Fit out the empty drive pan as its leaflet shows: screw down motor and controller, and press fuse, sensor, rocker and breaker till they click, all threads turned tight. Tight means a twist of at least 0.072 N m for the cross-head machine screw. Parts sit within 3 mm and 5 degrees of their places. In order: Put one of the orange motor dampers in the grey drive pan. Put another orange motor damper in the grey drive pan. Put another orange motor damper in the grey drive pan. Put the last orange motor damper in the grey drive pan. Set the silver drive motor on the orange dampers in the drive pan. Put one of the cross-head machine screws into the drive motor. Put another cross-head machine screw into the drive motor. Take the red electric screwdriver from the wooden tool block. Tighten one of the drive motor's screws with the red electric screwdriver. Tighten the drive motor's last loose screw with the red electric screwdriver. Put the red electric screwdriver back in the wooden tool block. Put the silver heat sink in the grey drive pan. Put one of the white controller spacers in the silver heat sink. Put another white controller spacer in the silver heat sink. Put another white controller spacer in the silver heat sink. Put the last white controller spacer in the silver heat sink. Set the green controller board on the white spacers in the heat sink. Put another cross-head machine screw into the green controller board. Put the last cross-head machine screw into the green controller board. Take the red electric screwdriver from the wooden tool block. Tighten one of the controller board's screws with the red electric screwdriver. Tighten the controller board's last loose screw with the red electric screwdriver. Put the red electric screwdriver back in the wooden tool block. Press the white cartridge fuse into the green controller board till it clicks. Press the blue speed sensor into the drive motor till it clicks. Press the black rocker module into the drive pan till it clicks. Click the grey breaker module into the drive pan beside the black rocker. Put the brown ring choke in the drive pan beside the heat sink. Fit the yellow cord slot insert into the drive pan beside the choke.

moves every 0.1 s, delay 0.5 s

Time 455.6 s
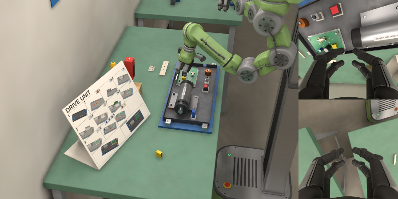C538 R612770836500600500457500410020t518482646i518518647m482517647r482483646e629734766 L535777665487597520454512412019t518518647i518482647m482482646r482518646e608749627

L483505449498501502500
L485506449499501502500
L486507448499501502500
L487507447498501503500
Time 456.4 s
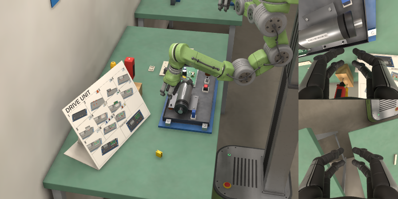C538 R612770836500600500457500410020t518482646i518518647m482517647r482483646e629734766 L518780622484597518450507414020t518518647i518482647m482482646r482518646e599747620

L490510448499502503500
L490511448499502503500
L490512449499503504500
L490513450499503504500
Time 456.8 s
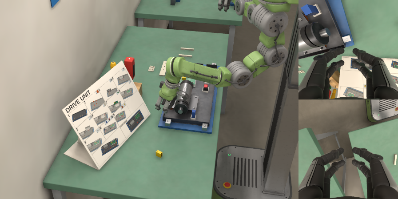C538 R612770836500600500457500410020t518482646i518518647m482517647r482483646e629734766 L512784596481597517447505415020t518518647i518482647m482482646r482518646e593747613

L492513455499503503500
L493512462500503503500
R501499500 L495509473500502502500
R501499500 L497506483499501501500
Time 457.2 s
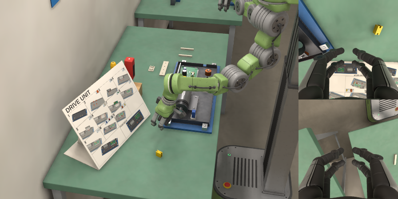C538 R612770836500600500457500410020t518482646i518518647m482517647r482483646e629734766 L507789577478596518444503417020t518518647i518482647m482482646r482518646e586745603

L499503492499501501500
hold
hold
hold
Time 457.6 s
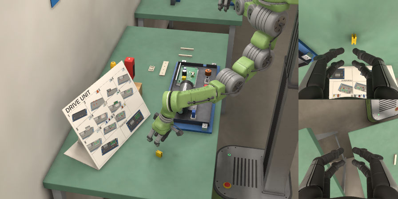C538 R612769836500600500457500410020t518482646i518518647m482517647r482483646e629734766 L504794561476595520440501420020t518518647i518482647m482482646r482518646e581742594

hold
hold
hold
hold
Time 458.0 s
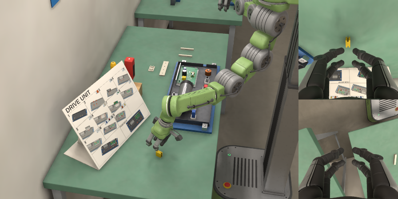C538 R612769836500600500457500410020t518482646i518518647m482517647r482483646e629734766 L504795559475595519439500420020t518518647i518482647m482482646r482518646e580742593

L500500501
hold
L501499500
hold
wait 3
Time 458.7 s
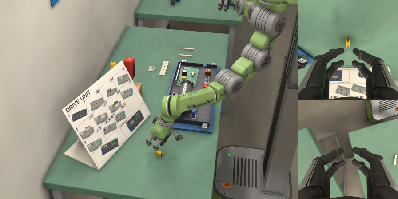C538 R612769836500600500457500410020t518482646i518518647m482517647r482483646e629734766 L503795559475595519439500420020t518518647i518482647m482482646r482518646e580742593

hold
L501507500500498500500
L501514500500496500500
L501518500
L501519499
L501516499500499500500
L501510500
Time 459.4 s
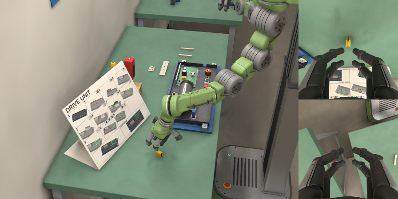C538 R612769836500600500457500410020t518482646i518518647m482517647r482483646e629734766 L503796559475595519440500420020t518518647i518482647m482482646r482518646e581742593

L501504500
hold
hold
Lt500497500i500503500m500502500r500497500
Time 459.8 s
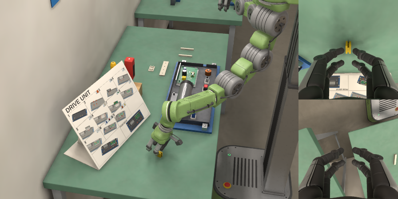C538 R612769836500600500457500410020t518482646i518518647m482517647r482483646e629734766 L503804559475595518443501418020t518518647i518482647m482482646r482518646e581745594

Lt500495500i500505500m500505500r500495500
Lt500495500i500506500
L501500500t500495500i500506500m500505500r500495500
Lt501500500i500501500m500505500r500495500
Lm500505500r500495500
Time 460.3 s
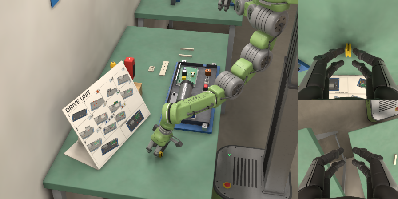C538 R612769836500600500457500410020t518482646i518518647m482517647r482483646e629734766 L504805559475595518443500418019t518517647i518483647m482482646r482518646e581745594

Lt500500499i500500499m500505500r500495500
Lm500505500r500495500
Lm500505500r500495500
Lt500487495i500520491m500517491r500483491
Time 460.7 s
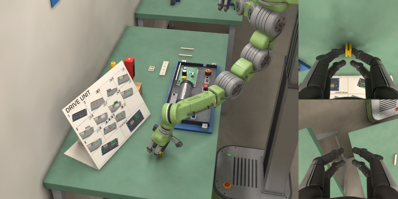C538 R612769836500600500457500410020t518482646i518518647m482517647r482483646e629734766 L504805559475595518443500418011t518514647i518486648m482488647r482512647e581745594

Lt500475487i500537478m500533477r500467477
Lt500466478i500547464m500543462r500457462
Li500545465m500542464
Lr500458464
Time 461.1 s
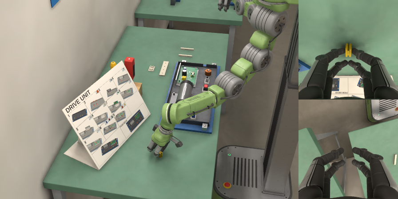C538 R612769836500600500457500410020t518482646i518518647m482517647r482483646e629734766 L504805559475595518443500418012t519514646i518486647m482493647r482507647e581745594

hold
Li500545465
hold
L501498499
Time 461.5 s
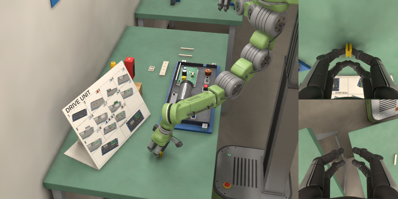C538 R612769836500600500457500410020t518482646i518518647m482517647r482483646e629734766 L504805559475595518443500418007t519512645i518489646m482495645r482504645e581745594

L501493499
L501486500
L501477502500501501500
L501470506500503501500
L504472522500508500500
L506478539499514500500
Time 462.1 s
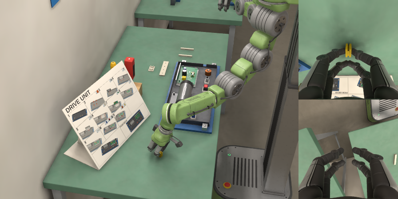C538 R612769836500600500457500410020t518482646i518518647m482517647r482483646e629734766 L504804559475595518443500418007t519511645i518489646m482495645r482504645e581745594

L506485550499515501500
L506489553500514501500
L507493554500512501500
L507495553500509501500
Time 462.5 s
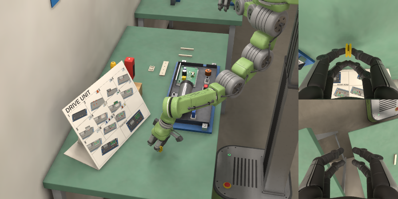C538 R612769836500600500457500410020t518482646i518518647m482517647r482483646e629734766 L504794561474595518440499420007t519511645i518489646m482495645r482504645e582743596

L508496553501507501500
L508496553501507501500
L509497553500505500500
L510498553500504500500
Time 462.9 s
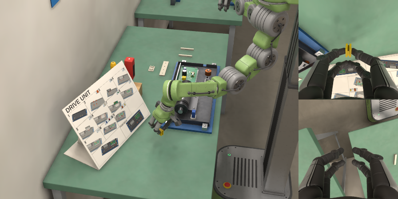C538 R612769836500600500457500410020t518482646i518518647m482517647r482483646e629734766 L507788586477595521424496435007t519511645i518489646m482495645r482504645e588746606

L510498552
L510498552
L511498551
L512498551
